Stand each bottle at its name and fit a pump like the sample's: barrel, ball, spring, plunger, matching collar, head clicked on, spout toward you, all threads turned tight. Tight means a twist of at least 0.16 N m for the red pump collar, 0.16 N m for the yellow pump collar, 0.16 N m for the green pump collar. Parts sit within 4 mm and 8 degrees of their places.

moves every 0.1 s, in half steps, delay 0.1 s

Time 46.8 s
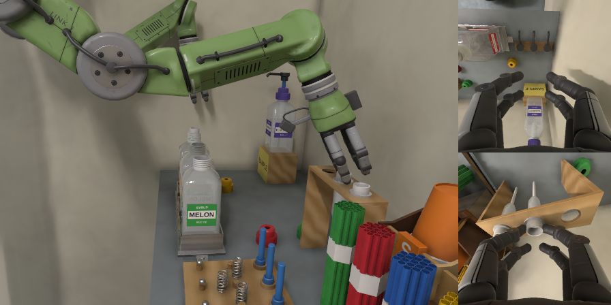C515 R558546403546588495510500599021t518482646i518519646m482510644r482491643e455504388 L478531529521598503485500599036t518526647i518474646m482474646r482526646e406504490

Rt500514495i500479492
Rr500507497
hold
Rm500493497
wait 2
R499476498
R499450498
R497418499
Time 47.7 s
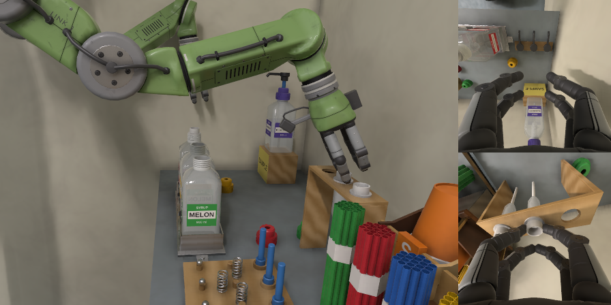C515 R558542403547588495510500599021t518482646i518519646m482507642r482495642e456503388 L478531529521598503485500599036t518526647i518474646m482474646r482526646e406504490

R497394499
R497374499
R497368499
R499368498500498500500
R498374501500496500500
